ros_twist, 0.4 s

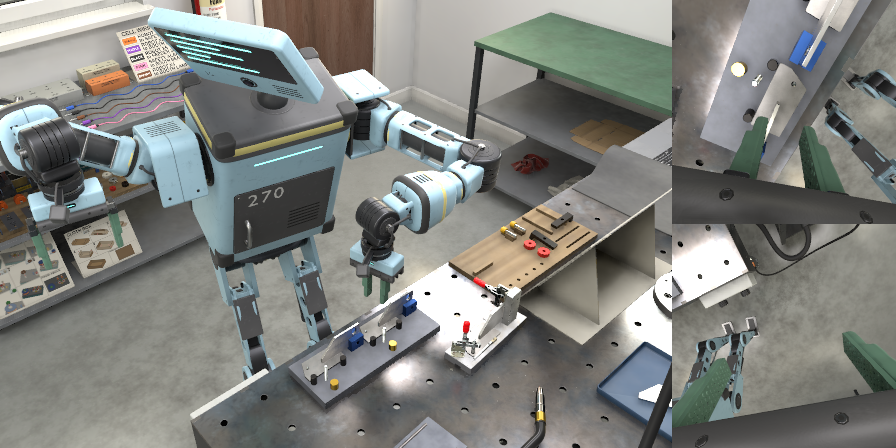R 337 -482 426, 0 0 -100, 0 -100 0, 110. L 407 74 126, 1 0 -100, -90 -43 0, 32. Base. Camera 1329 -505 1125, -71 37 -59, 48 88 -2

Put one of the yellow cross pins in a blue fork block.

right_twist: {linear: {x: 0.000, y: 0.000, z: 0.000}, angular: {x: 0.00, y: 0.00, z: 0.00}}
right_gripper: {position: 0.110}
left_twist: {linear: {x: -0.063, y: 0.226, z: 0.013}, angular: {x: -0.01, y: 0.00, z: 0.55}}
left_gripper: {position: 0.032}
cmd_vel: {linear: {x: 0.000, y: 0.000}, angular: {z: 0.000}}
